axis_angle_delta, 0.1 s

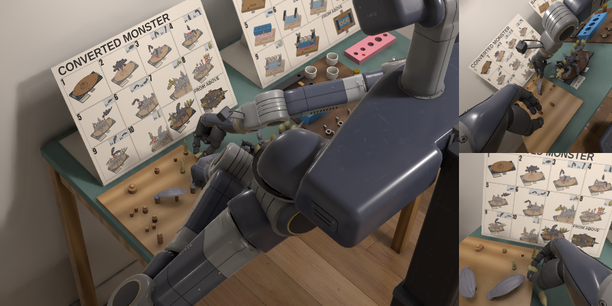R 537 22 44, 6 50 -87, 99 -13 0, 3, tips 15 32 125, 16 57 125, 6 44 71, -10 40 64, -22 39 57. L 345 126 145, -1 0 -100, -94 33 1, 11, tips 15 -34 125, 24 -60 125, 6 -60 125, -10 -40 66, -22 -39 59. Base. Camera -402 787 1345, 50 -46 -73, -66 -75 1

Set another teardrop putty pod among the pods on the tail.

right position: -0.2 -0.3 3.9; rotation: -0.62 -0.68 0.40 1.9; gripper: 0.0; thumb: 0.0 0.2 -0.1; index: 0.0 -0.2 0.0; middle: 0.0 0.0 0.0; ring: 0.0 0.0 0.0; little: 0.0 0.0 0.1
left position: 0.0 0.0 0.0; thumb: 0.0 0.0 0.0; index: 0.0 0.1 0.0; middle: 0.0 0.0 0.0; ring: 0.0 0.0 0.0; little: 0.0 0.0 0.0
base: 0.0 0.0 0.0
